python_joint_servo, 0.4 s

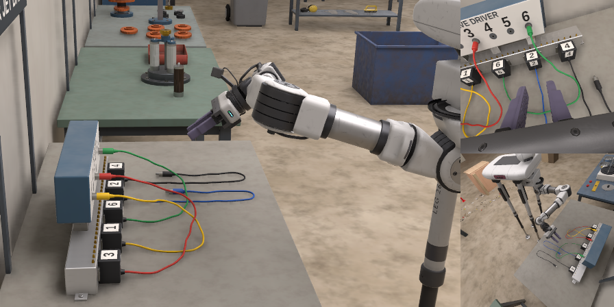R joints 18 106 95 101 127 93 -102, 596 -526 185, 76 -24 -60, -30 -95 0, 28. Torso joints 584. Base. Camera 1155 1042 760, -36 -86 -35, -93 38 3
arm.servo_j([0.309, 1.849, 1.663, 1.769, 2.225, 1.622, -1.783])
arm.gripper.move(0.028)
torso.move(0.584)
base.move(0.000, 0.000, 0.000)

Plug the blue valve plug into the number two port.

arm.servo_j([0.432, 1.756, 1.821, 1.698, 2.315, 1.569, -1.904])
torso.move(0.585)
